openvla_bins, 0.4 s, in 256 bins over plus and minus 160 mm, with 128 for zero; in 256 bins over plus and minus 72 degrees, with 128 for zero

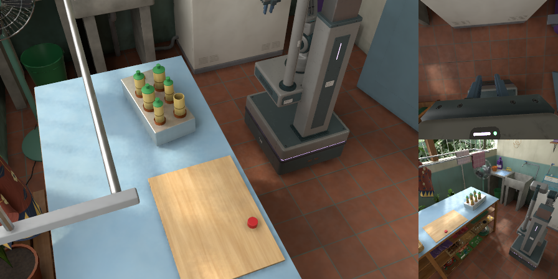R 344 -753 2359, -7 53 85, 93 -27 24, 28. Base. Camera 1896, 0 -67 -74

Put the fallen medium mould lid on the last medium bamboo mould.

128 128 128 128 128 128 66 145 128 128
